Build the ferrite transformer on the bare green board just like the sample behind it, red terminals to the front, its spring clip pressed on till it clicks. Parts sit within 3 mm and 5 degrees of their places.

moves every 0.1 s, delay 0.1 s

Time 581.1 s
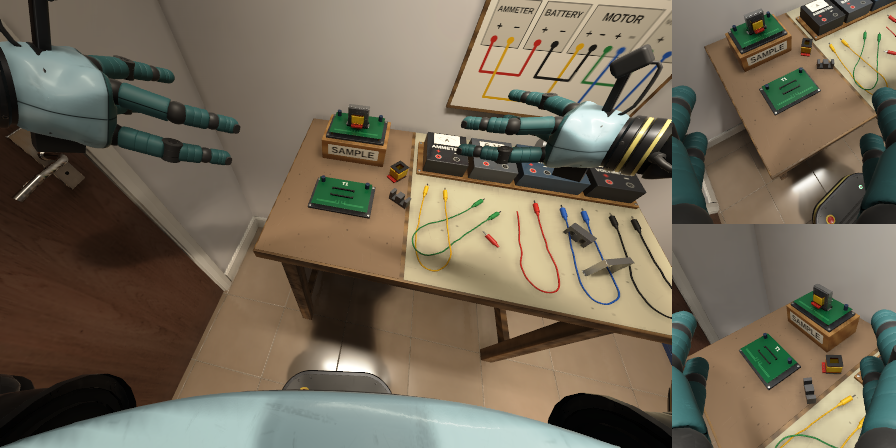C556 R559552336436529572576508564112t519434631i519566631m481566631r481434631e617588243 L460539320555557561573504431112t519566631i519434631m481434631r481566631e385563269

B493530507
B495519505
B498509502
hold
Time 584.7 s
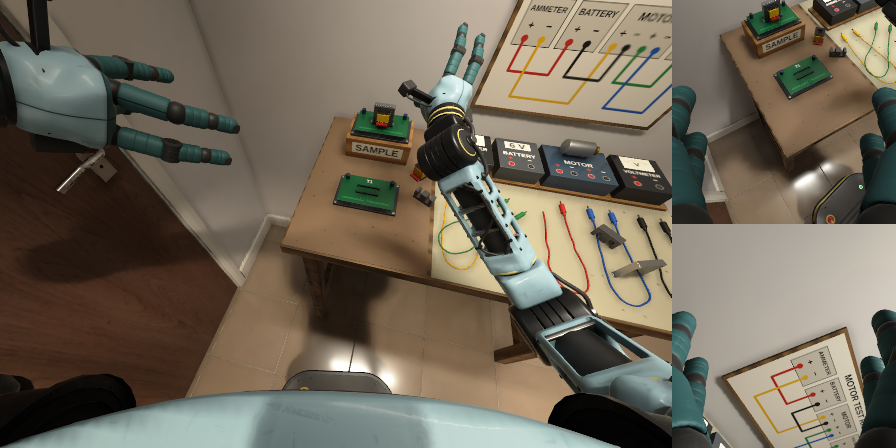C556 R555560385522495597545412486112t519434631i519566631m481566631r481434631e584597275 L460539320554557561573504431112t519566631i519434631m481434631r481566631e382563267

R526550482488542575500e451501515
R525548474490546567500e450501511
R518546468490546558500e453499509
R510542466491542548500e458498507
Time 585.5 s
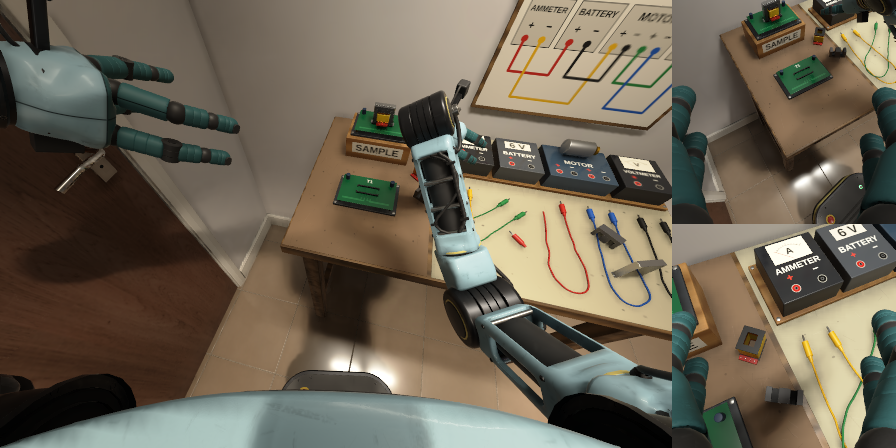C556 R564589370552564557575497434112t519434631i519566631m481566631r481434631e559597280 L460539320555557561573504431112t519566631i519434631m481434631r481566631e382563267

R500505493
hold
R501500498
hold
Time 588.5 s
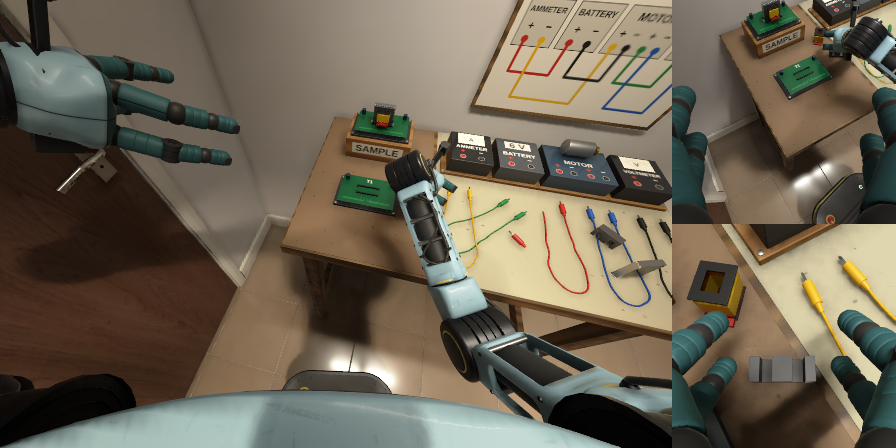C556 R564620368552569550569500428070t519457631i519543631m481543631r481457631e558604270 L460539320555557561573504431112t519566631i519434631m481434631r481566631e382563267

R500512499t500501500i500498500m500498500r500503500
Rt500505499i500491499m500491499r500509499
R501502499t500509498i500485497m500484497r500516497
Rt500514497i500479495m500479495r500522495
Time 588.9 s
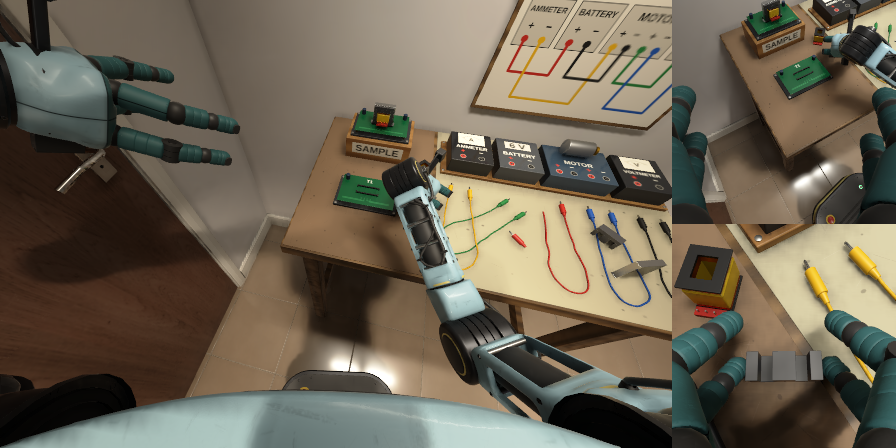C556 R564625368553569550569500428053t519465631i519534631m481535631r481465631e557605269 L460539320555557561573504431112t519566631i519434631m481434631r481566631e382563267

Rt500510498i500484496m500480496r500520496
Rt500496501i500507502m500497500r500503500
Rt500492503m500496501r500504501
R501498499
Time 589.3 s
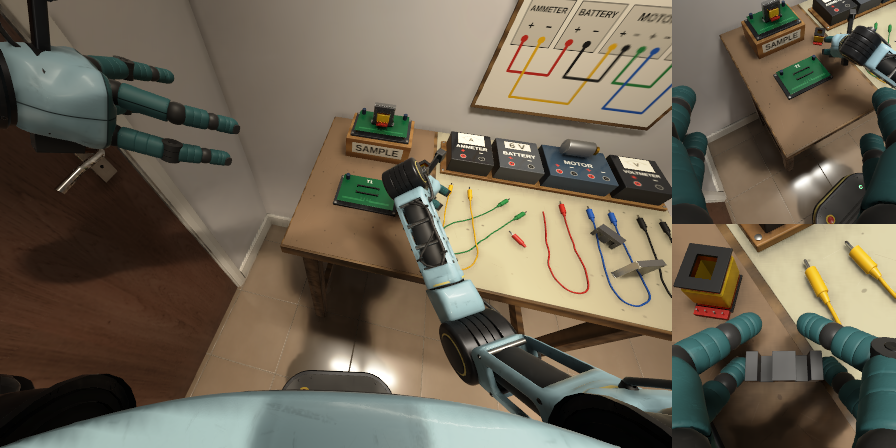C556 R564625368553569550569500428023t519477629i519517628m481533631r481467631e557605269 L460539320555557561573504431112t519566631i519434631m481434631r481566631e382563267

R501494499t500497501m500494500r500506500
R501490499m500493500r500507500
R501483499m500493499r500508499
R501478499m500492499r500509499
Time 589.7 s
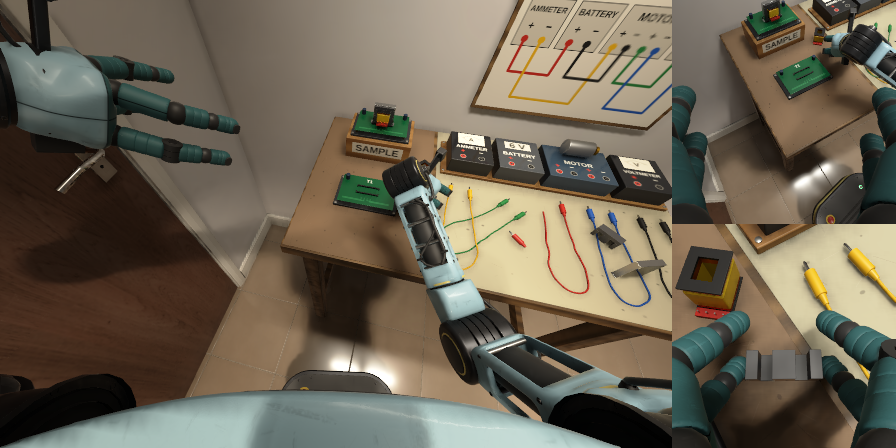C556 R564623368553569550569500428043t519470631i519529631m481534632r481466632e557605270 L460539320555557561573504431112t519566631i519434631m481434631r481566631e382563267

R501479499
R501483499m500491498r500510498
R501489499m500490498
Rr500511498
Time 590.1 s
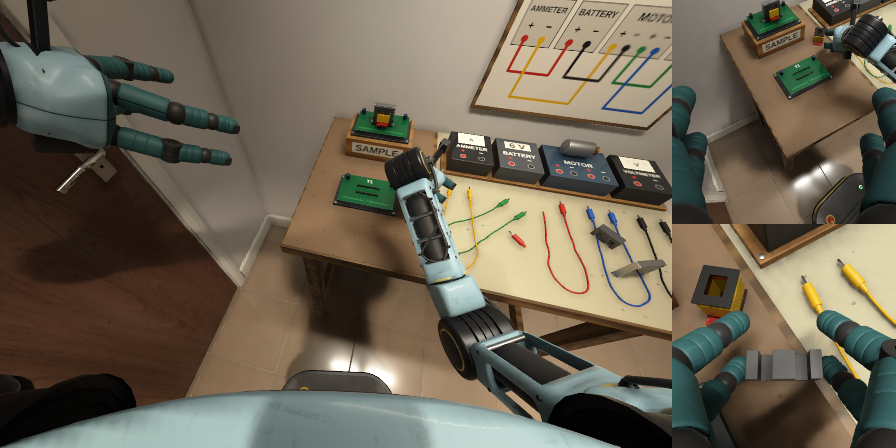C556 R564618368552569550569500428043t519470631i519529631m481533632r481466632e557604271 L460539320555557561573504431112t519566631i519434631m481434631r481566631e382563267

Rm500489498r500511498
Rm500488498r500512498
hold
Rm500487497r500513497
R500499499t500498500i500503500m500489498r500511498
R496495499500497500500r500511497
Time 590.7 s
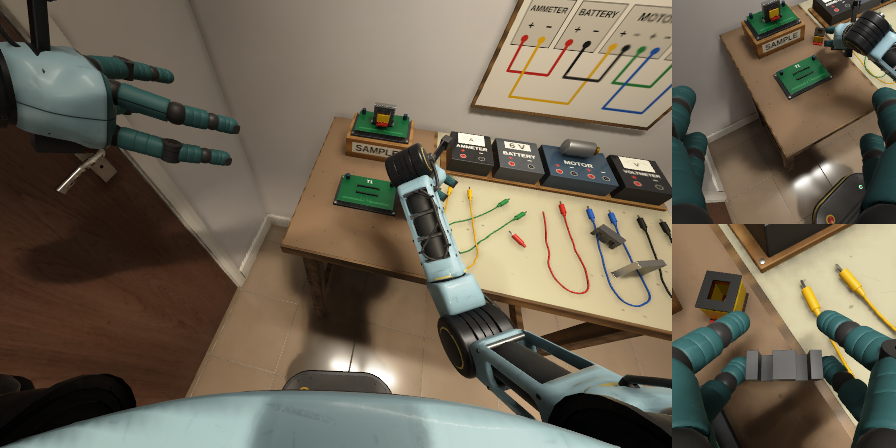C556 R564616368553569550569500428043t519470631i519529631m481533631r481467632e557604271 L460539320555557561573504431112t519566631i519434631m481434631r481566631e382563267

R490490500500494500500t500498500m500489498
R478485501500488500500e500499502
R465482502500484500500r500512498e497498503
R452483504500481500500m500488497e492497504
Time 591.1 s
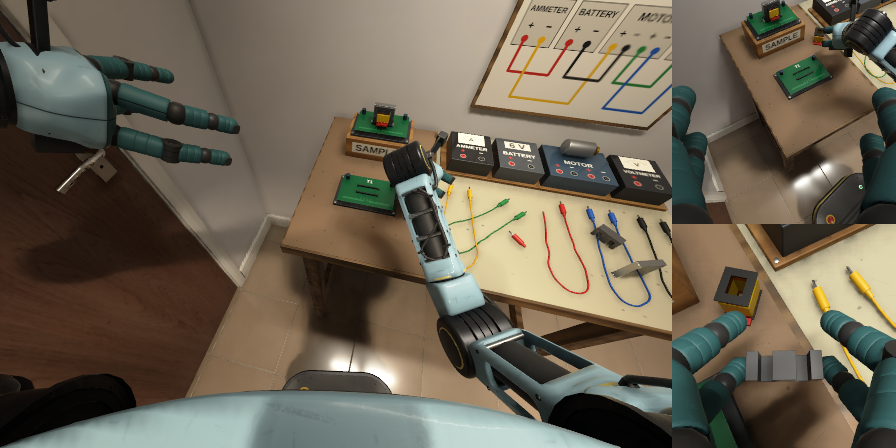C556 R559613369549569554575500433048t519468631i519532631m481533631r481467631e556604271 L460539320555557561573504431112t519566631i519434631m481434631r481566631e382563267

R441487505500479500500e486496505
R434493506500479500500e482495505
R432498506500480501500e481494505
R440505505500480501500m500488498
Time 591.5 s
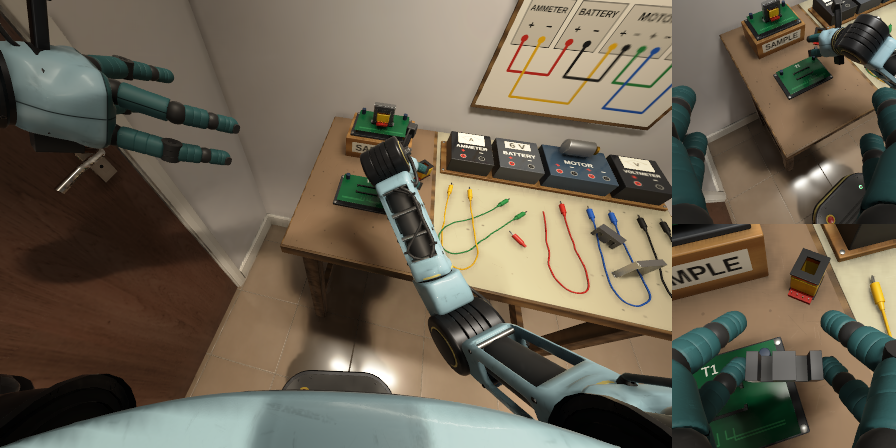C556 R541609371536569563587499451048t519468631i519532631m481533631r481467631e553602273 L460539320555557561573504431112t519566631i519434631m481434631r481566631e382563267

R451510503500480501500
R468513501500483501500r500513498
R482513500501487501500
R493513499501492500500m500487498
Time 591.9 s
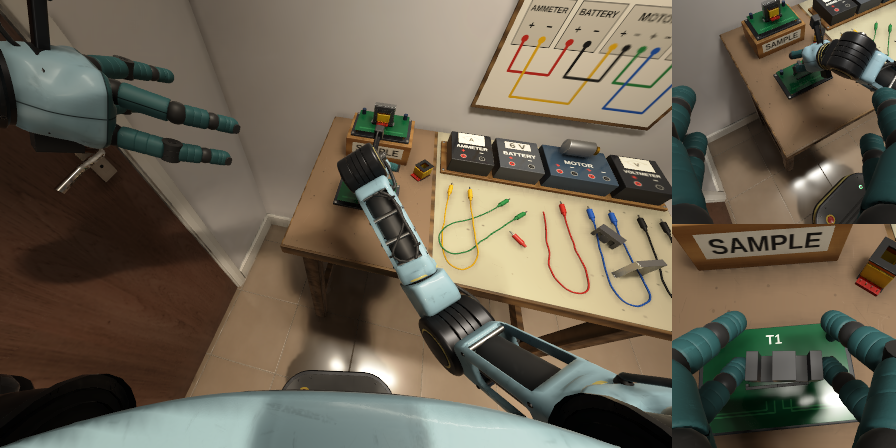C556 R525612372523569569595499469048t519468631i519532631m481533631r481467631e549602273 L460539320555557561573504431112t519566631i519434631m481434631r481566631e382563267

R498512499
R500509499500498500500
hold
Rr500514498
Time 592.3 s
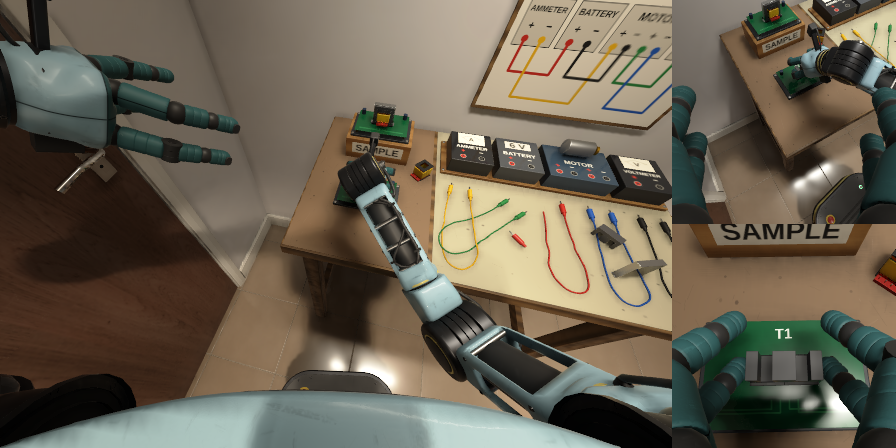C556 R524616373519569570597499474048t519468631i519532631m481533631r481467631e550603271 L460539320555557561573504431112t519566631i519434631m481434631r481566631e382563267

Rm500487499
hold
hold
R501501499m500486498
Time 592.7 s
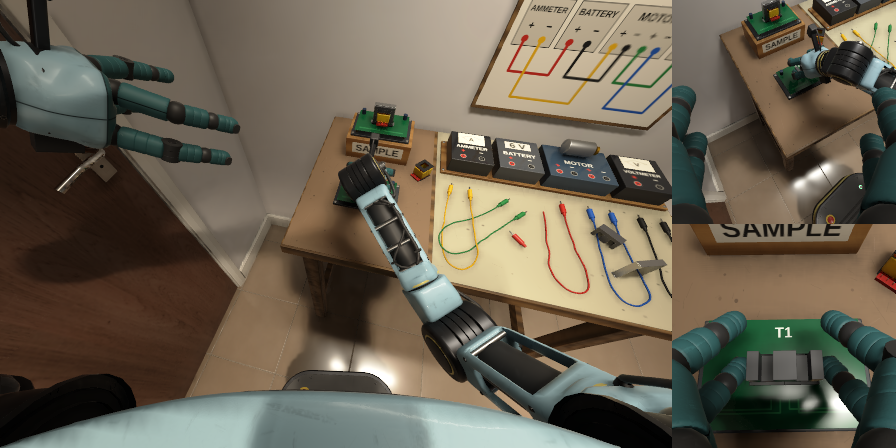C556 R524617373519569570597499474048t519468631i519532631m481534631r481467631e550603271 L460539320555557561573504431112t519566631i519434631m481434631r481566631e382563267

R501503500500499501500
R501504500m500485498r500514499
R502504500
R502504499m500485497
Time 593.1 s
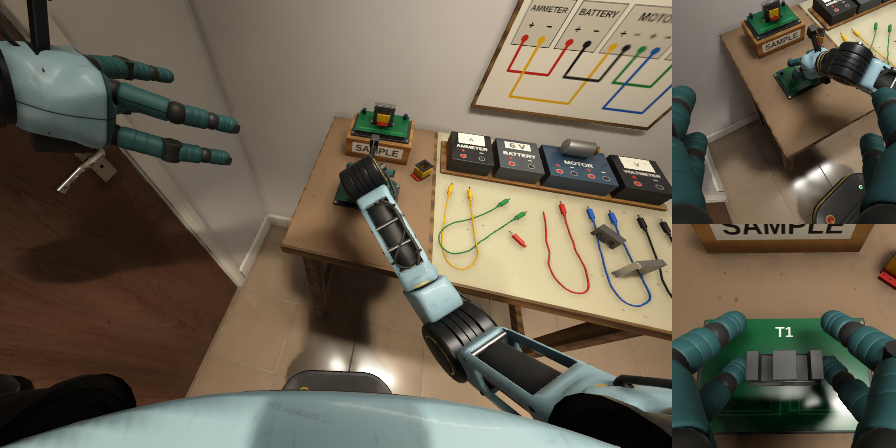C556 R524618373518569570597500475048t519468631i519532631m481533632r481467631e551603271 L460539320555557561573504431112t519566631i519434631m481434631r481566631e382563267

R501504499
R501504499r500515497
R501505499
hold
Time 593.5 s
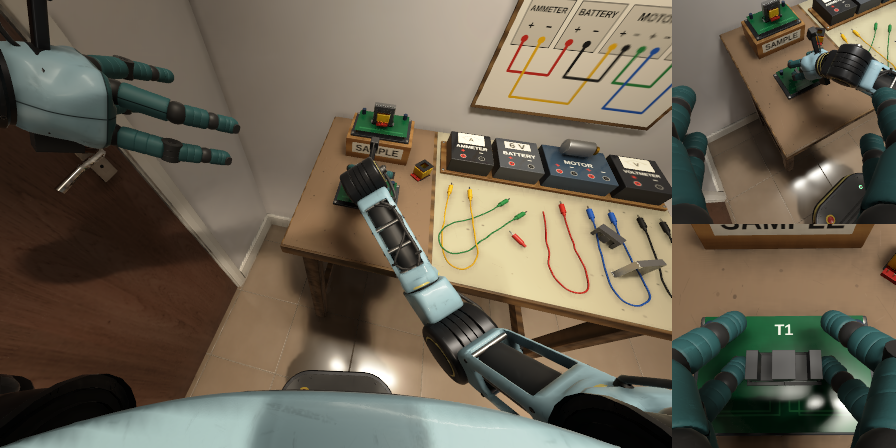C556 R524619373518569570597500475048t519468631i519532631m481533631r481467632e551604271 L460539320555557561573504431112t519566631i519434631m481434631r481566631e382563268

hold
R501501499
Rr500515496
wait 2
R501500499t500488500i500512500m500497499r500503499
R501499499m500500499r500500499
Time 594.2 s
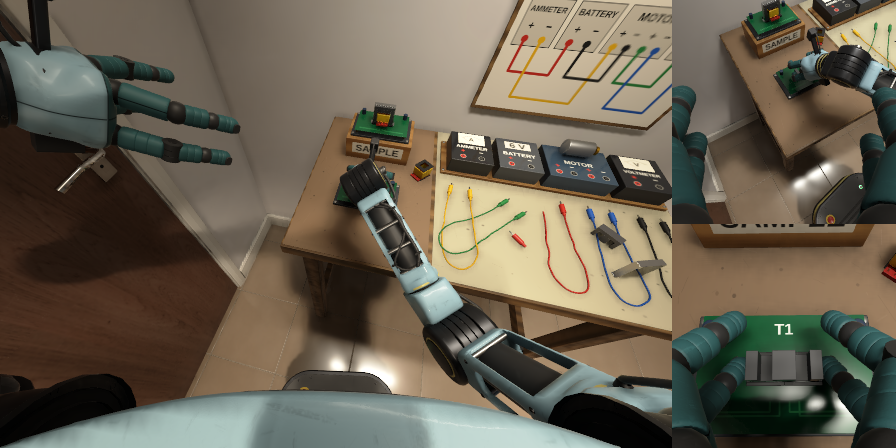C556 R524620373518569570597500475048t519468631i519532631m481533631r481467631e551604270 L460539320555557561573504431112t519566631i519434631m481434631r481566631e382563268

Ri500511500m500502499r500499500
Rm500503500r500497500
Rm500505500r500496500
Rm500507500r500494500
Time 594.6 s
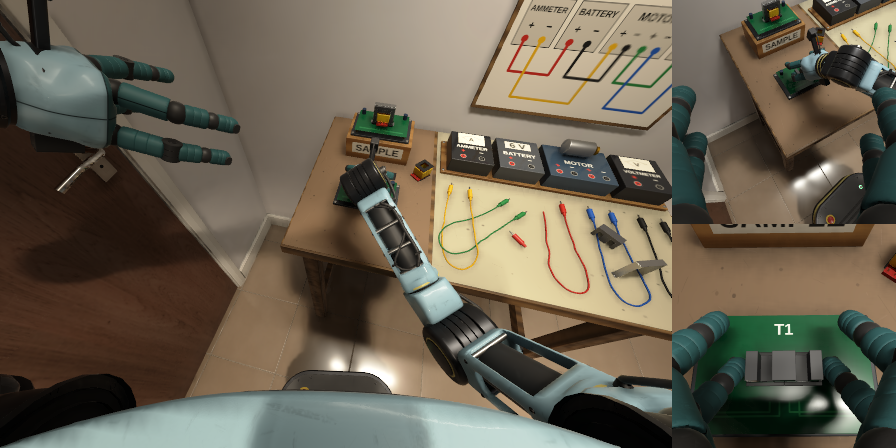C556 R524620373518569570597500475071t519456631i519544631m481536631r481464631e551604270 L460539320555557561573504431112t519566631i519434631m481434631r481566631e382563267

Rm500508500r500493500
Rr500494500
R501498499
R501493499r500497500
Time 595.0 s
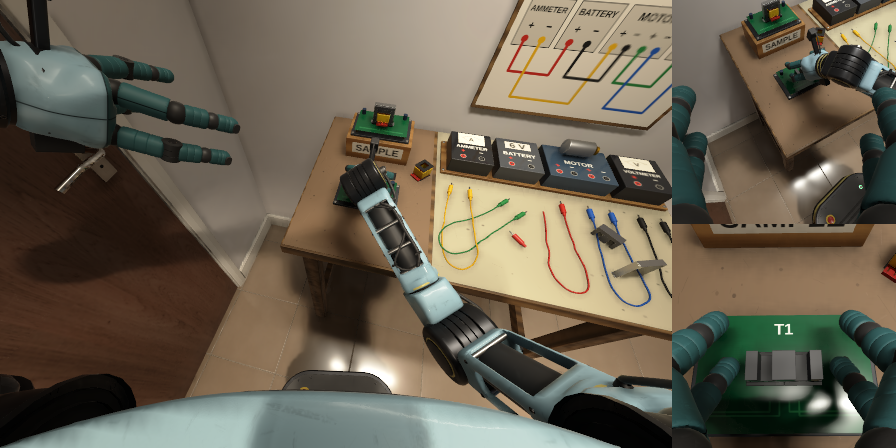C556 R524620373518569570597500475072t519456631i519544631m481543631r481458631e551604270 L460539320555557561573504431112t519566631i519434631m481434631r481566631e382563267

R501486500500498500500
R504480501500493500500
R508478502499488500500t500505500i500495500m500494500r500506500
R517478506497483500500r500506500e522496510
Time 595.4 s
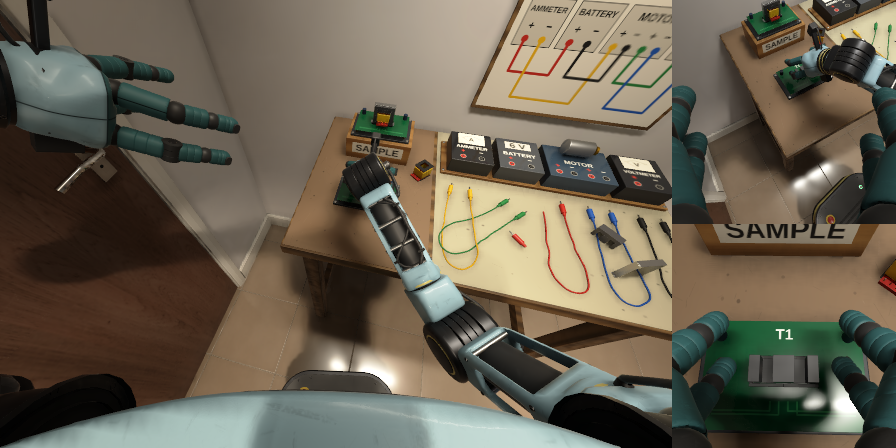C556 R525615373515569571598500479072t519456631i519544631m481544631r481456631e551603271 L460539320555557561573504431112t519566631i519434631m481434631r481566631e382563267

R526479511497480499500t500505500i500495500
R539483518496478499500t500501500i500499500m500499500r500501500
R548487523497477500500t500504500i500493500m500493500r500507500
R554492526497477500500t500502500i500497500m500498500r500502500
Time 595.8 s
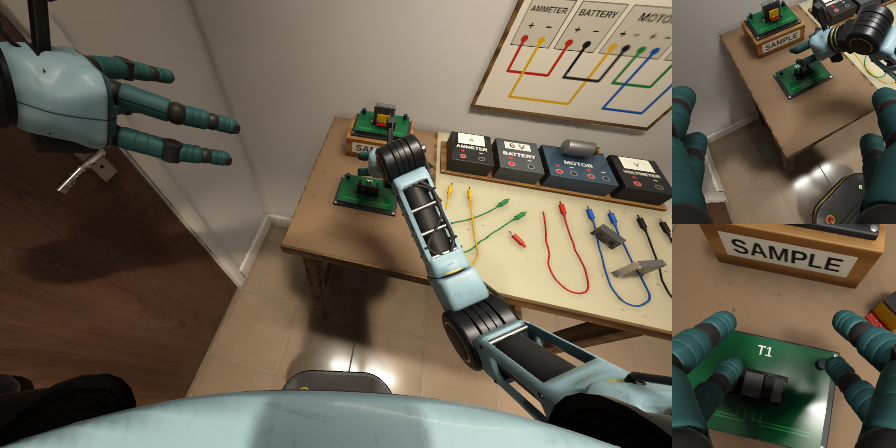C556 R533610377501572570600498500063t519461631i519540631m481539631r481461631e559602274 L460539320555557561573504431112t519566631i519434631m481434631r481566631e382563267

R557495527497478500500t500505500i500492500m500492500r500508500
R557498527497478500500t500501500i500501500m500501500r500499500
R557502526497478500500t500499500i500501500
R551505524497477500500t500498500
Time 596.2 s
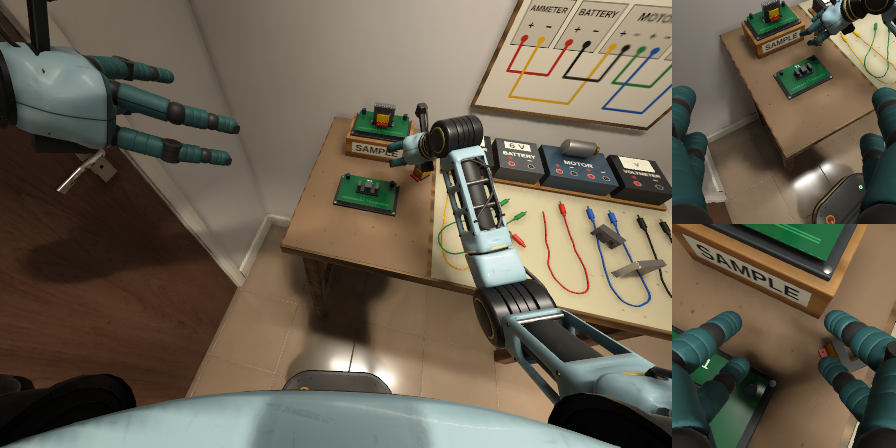C556 R549609386485575565597498525054t519465631i519535631m481534631r481465631e570597279 L460539320555557561573504431112t519566631i519434631m481434631r481566631e382563267

R544509520497477500500t500499500
R532511514498479500500
R521513508498482500500
R511513504498487500500
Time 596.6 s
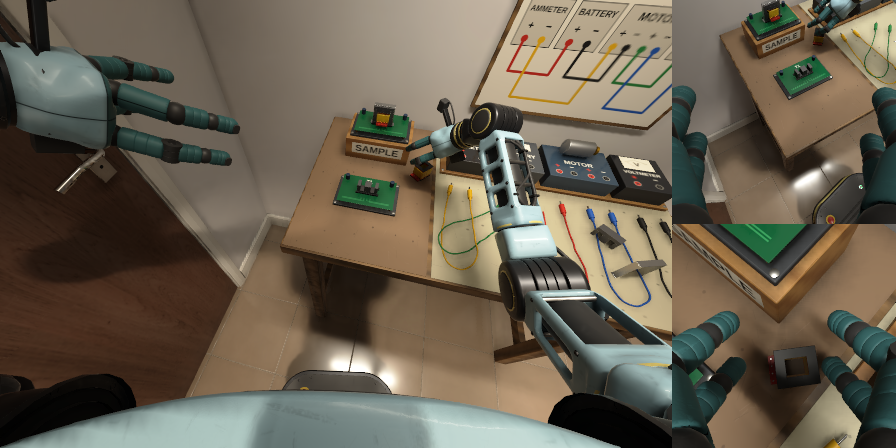C556 R562612392470577556588499548057t519463631i519537631m481536631r481463631e578589286 L460539320555557561573504431112t519566631i519434631m481434631r481566631e382563267

R506512501499492500500
R502508499
R501504499500498500500
hold
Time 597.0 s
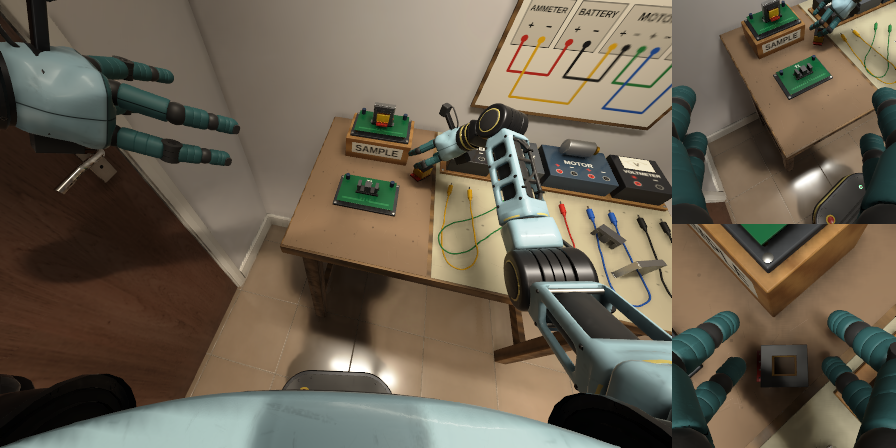C556 R564616393465578552583500556057t519463631i519537631m481536631r481463631e579586288 L460539320555557561573504431112t519566631i519434631m481434631r481566631e382563267

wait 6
R500499499
hold
hold
R500506499
R500512499t500506500i500494500m500494500r500506500
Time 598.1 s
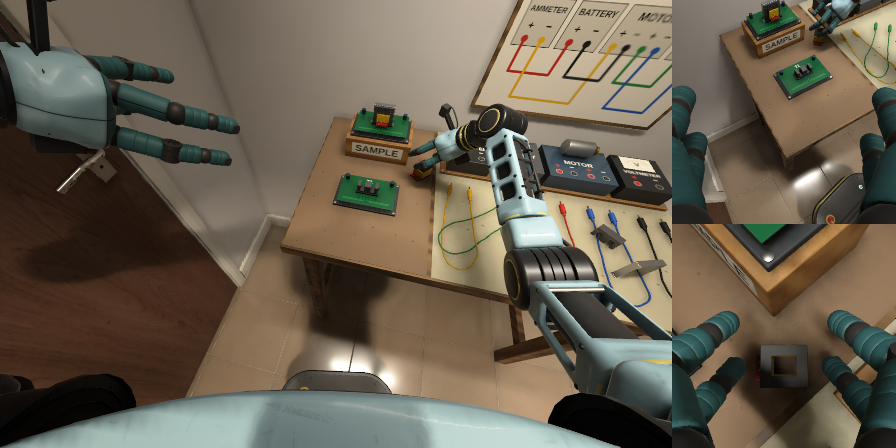C556 R564616393464578552583500556057t519463631i519537631m481536631r481463631e579585288 L460539320555557561573504431112t519566631i519434631m481434631r481566631e382563267

R499516499500501500500t500512500i500488500m500488500r500512500
R500515499t500512500i500488500m500488500r500512500
R500511499t500502500i500498500m500498500r500502500
R500506498t500506498i500491498m500491498r500509498
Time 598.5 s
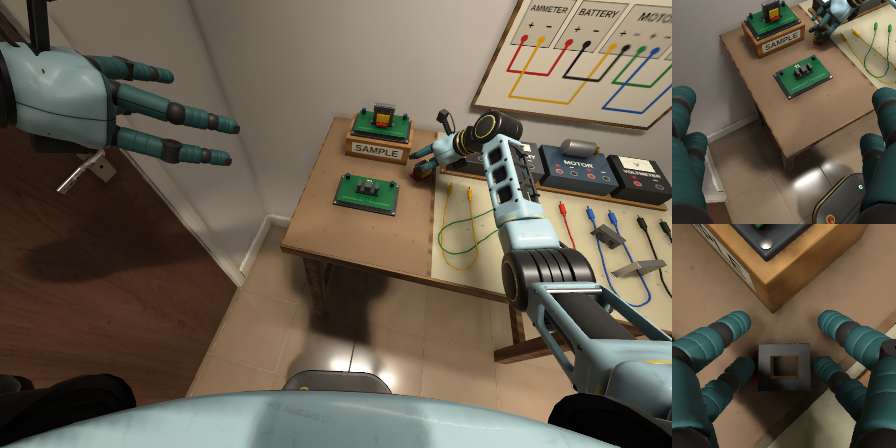C556 R564620393465578552583500556039t519473631i519528631m481528631r481472631e578586288 L460539320555557561573504431112t519566631i519434631m481434631r481566631e382563267

Rt500509497i500485496m500485496r500516496
Rt500513496i500480494m500479494r500521494
hold
Ri500492497
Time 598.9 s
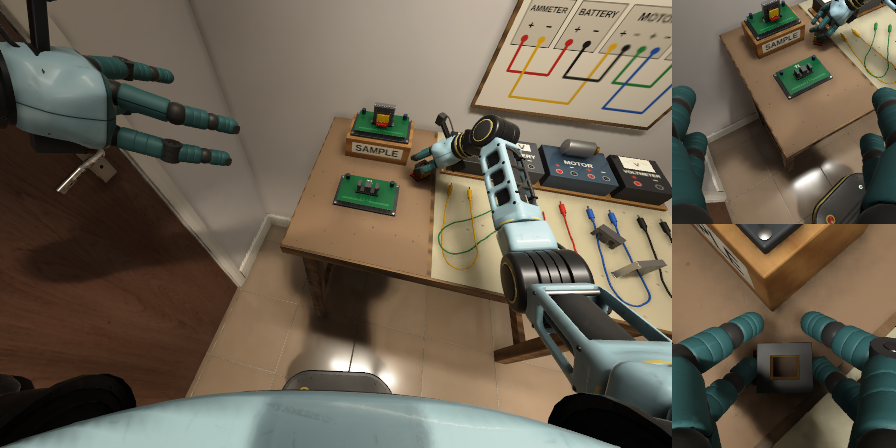C556 R564622393465578552583500556023t519479629i519519629m481527631r481474631e578587288 L460539320555557561573504431112t519566631i519434631m481434631r481566631e382563267

Rt500493503i500512504m500496500r500503500
R500498499r500503501
R500494499m500494500
R500490499m500493500r500505500
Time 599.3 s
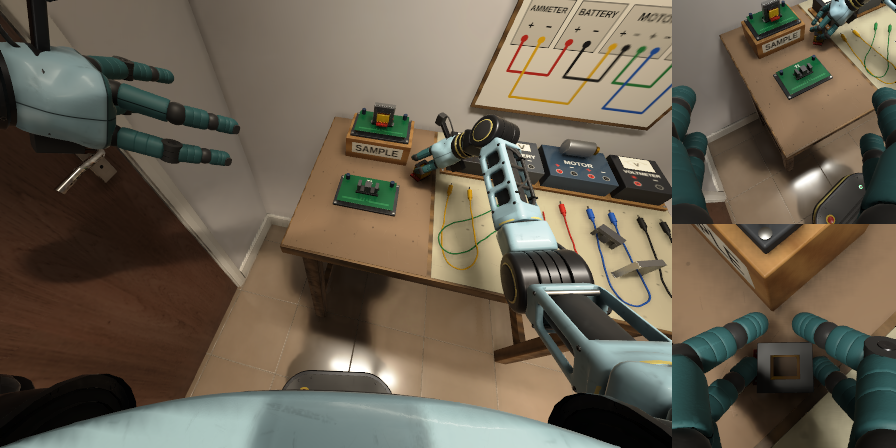C556 R564622393465578552583500556020t519480630i519516629m481527631r481474631e578587288 L460539320555557561573504431112t519566631i519434631m481434631r481566631e382563267

R500483499i500503501m500492500r500506500
R501477499m500492500r500508499
R501477499m500491499
R501482499m500491498r500509498
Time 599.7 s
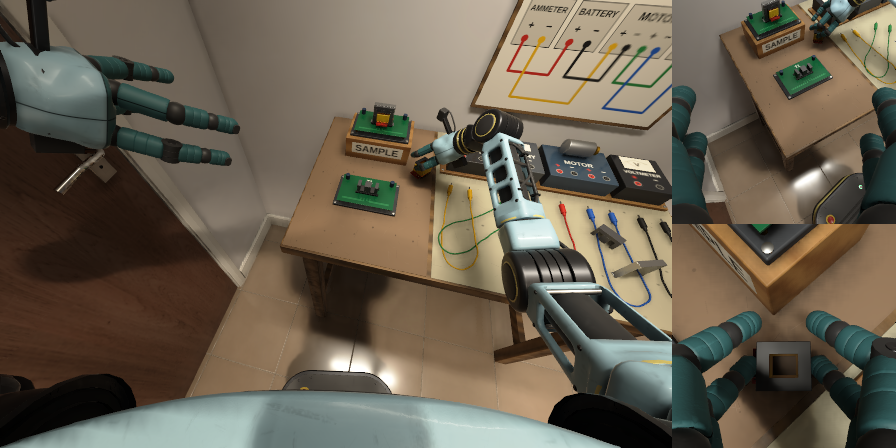C556 R563618393465578552583500556028t519478631i519522631m481526632r481473633e579586288 L460539320555557561573504431112t519566631i519434631m481434631r481566631e382563267

R500488499m500490497r500510497
hold
Rm500489496r500511496
Rr500512496
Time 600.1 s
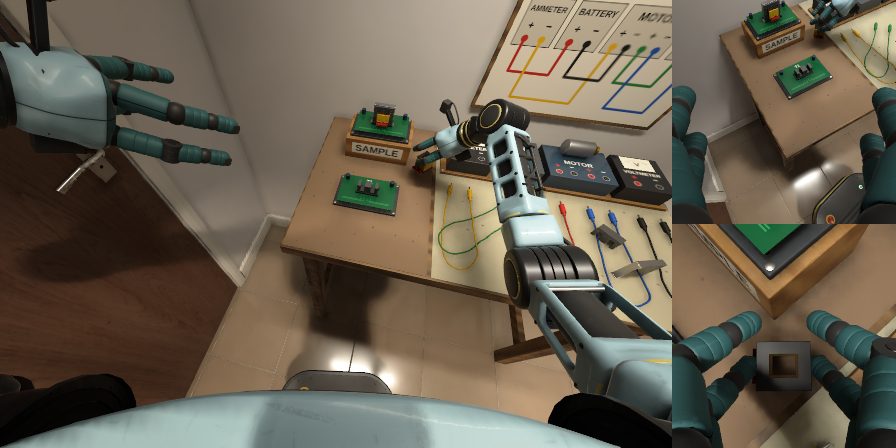C556 R563614393465578552583500556029t519478631i519523631m481526632r481473632e579585289 L460539320555557561573504431112t519566631i519434631m481434631r481566631e382563267

Rm500488496
Rr500513496
R500498498t500497501i500503500m500490497r500511497
R497493497500497500500
R493486495500493500500t500497500
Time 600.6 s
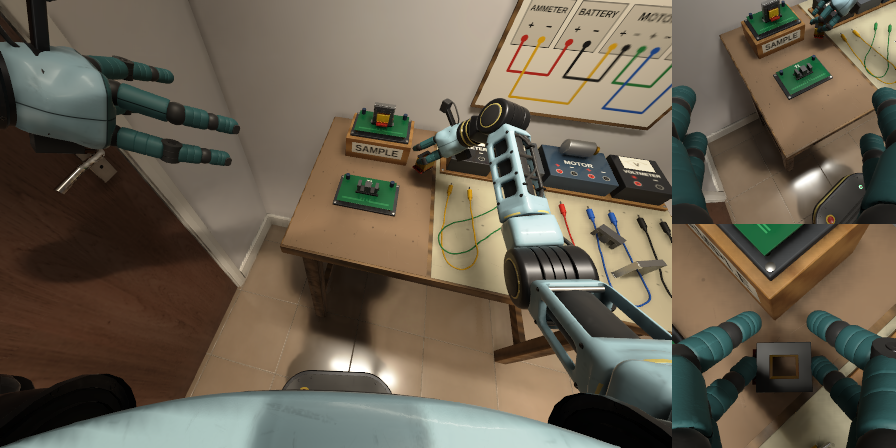C556 R563613393465578552583500556030t519477631i519523631m481526632r481474631e579585289 L460539320555557561573504431112t519566631i519434631m481434631r481566631e382563267

R485477491500488500500i500501500m500489497r500511497
R476471486500483500500
R464469480500479500500
R455471476500476500500m500488496
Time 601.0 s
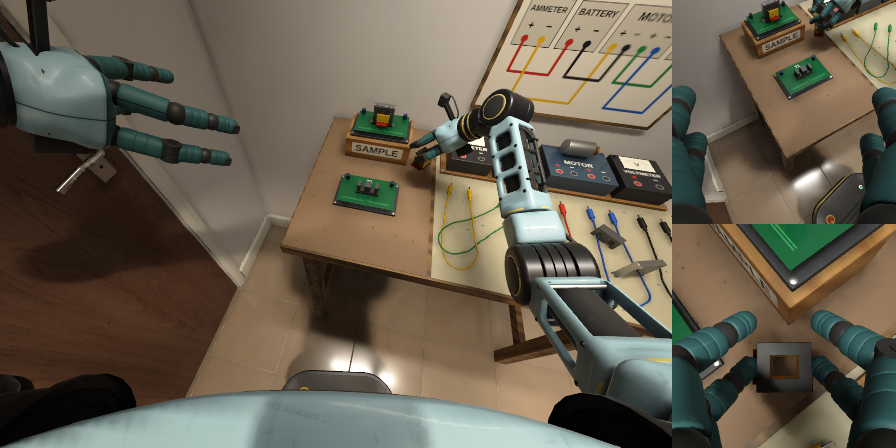C556 R559608391460578548577500564035t519474631i519525631m481526631r481474631e579584290 L460539320555557561573504431112t519566631i519434631m481434631r481566631e382563267

R446479471500475500500r500512497
R440486468500476500500e488504501
R437494466500477501500
R437500466500477501500m500488497
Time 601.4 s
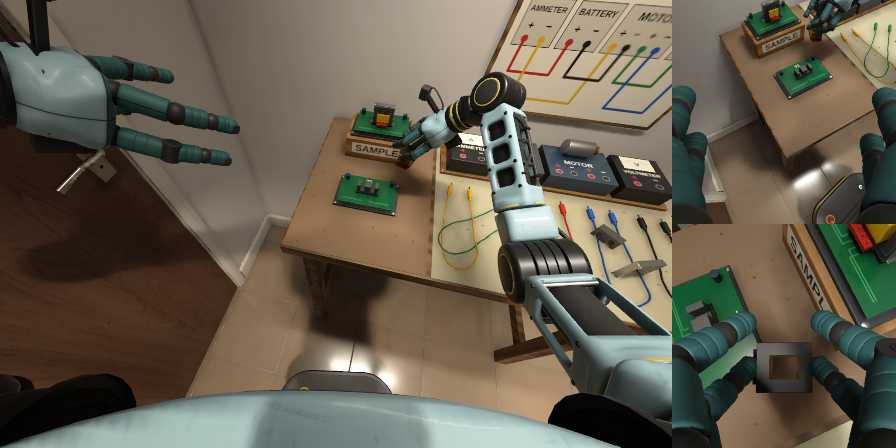C556 R544601383449578537558499581035t519474631i519525631m481526631r481474631e576584290 L460539320555557561573504431112t519566631i519434631m481434631r481566631e382563267

R444506470500477501500
R455511476499478501500
R471513484500481501500r500513496
R484513491500486501500
